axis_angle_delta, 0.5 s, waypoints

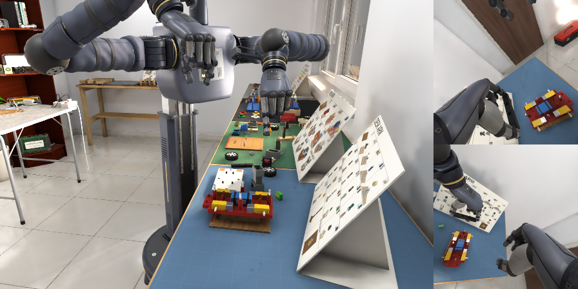R 471 -331 1142, 0 0 -100, 97 26 0, 16, tips 15 25 124, 15 69 126, 6 44 74, -10 40 66, -22 39 59. L 525 -160 1020, 2 -1 -100, -66 75 -2, 57, tips 15 3 124, 15 -92 127, 6 -45 63, -10 -43 56, -22 -42 51. Base. Camera 980 -722 1216, -71 62 -33, 66 75 0

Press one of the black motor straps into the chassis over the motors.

right position: 0.0 0.0 0.0; rotation: -0.82 0.42 0.40 0.4; gripper: 1.6; thumb: 0.0 0.1 0.0; index: 0.0 0.0 0.0; middle: 0.0 0.0 0.0; little: 0.0 0.0 0.0
left position: 0.1 -1.4 -10.0; rotation: -0.95 -0.30 0.05 0.4; gripper: 4.2; thumb: 0.3 -4.0 -0.2; index: 0.1 2.6 0.0; middle: 0.0 0.0 0.0; ring: 0.0 0.0 0.0; little: 0.1 0.1 0.1
base: 0.0 0.0 -0.1
